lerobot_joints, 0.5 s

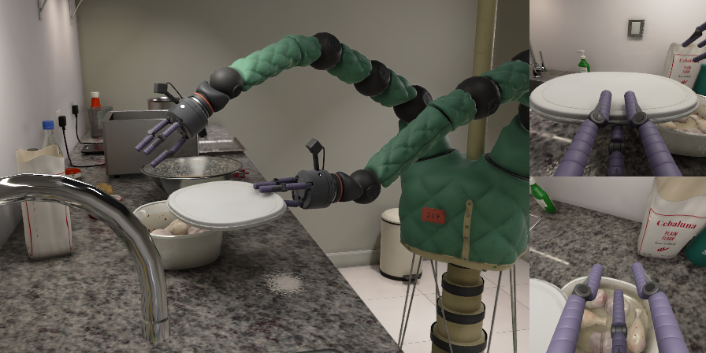R joints 13 56 -9 55 132 -21 2, 872 -445 224, 77 -27 -57, -2 -91 41, 41. L joints -18 55 48 33 163 42 24, 812 -182 164, 87 -49 8, -46 -74 50, 20. Torso joints 264. Camera 1681 467 466, -78 -58 -24, -59 81 -1
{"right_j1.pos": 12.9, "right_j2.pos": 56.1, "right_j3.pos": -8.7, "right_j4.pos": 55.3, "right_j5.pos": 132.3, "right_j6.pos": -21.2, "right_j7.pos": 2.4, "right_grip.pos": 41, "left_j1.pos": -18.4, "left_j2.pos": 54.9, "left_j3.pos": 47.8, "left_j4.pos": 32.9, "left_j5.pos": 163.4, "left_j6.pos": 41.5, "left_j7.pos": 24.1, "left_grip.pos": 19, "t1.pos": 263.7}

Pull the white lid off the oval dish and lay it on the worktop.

{"right_j1.pos": 11.9, "right_j2.pos": 53.4, "right_j3.pos": -5.7, "right_j4.pos": 61.5, "right_j5.pos": 127.8, "right_j6.pos": -22.2, "right_j7.pos": 9.0, "right_grip.pos": 76, "left_j1.pos": -10.6, "left_j2.pos": 48.5, "left_j3.pos": 52.9, "left_j4.pos": 35.6, "left_j5.pos": 163.7, "left_j6.pos": 40.8, "left_j7.pos": 22.4, "left_grip.pos": 1, "t1.pos": 264.3}
